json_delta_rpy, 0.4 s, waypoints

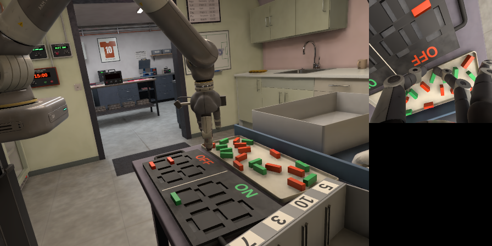R 619 -30 71, 1 3 -100, 36 93 3, 14, tips 0 -21 175, 30 121 161, 0 16 177, -30 122 159. Camera 398 -765 337, 19 95 -24, 97 -22 -11

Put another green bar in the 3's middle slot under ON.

{"arm": {"position": {"x": 55.9, "y": -10.3, "z": -10.0}, "rotation": {"roll": 0.1, "pitch": -0.2, "yaw": -12.2}, "grip": 0.10, "thumb": {"thumb_x": 0.0, "thumb_y": -0.2, "thumb_z": 0.7}, "index": {"index_x": 0.0, "index_y": 4.2, "index_z": -4.2}, "middle": {"middle_x": 0.0, "middle_y": 2.7, "middle_z": 1.0}, "ring": {"ring_x": 0.0, "ring_y": 2.6, "ring_z": -1.9}}}
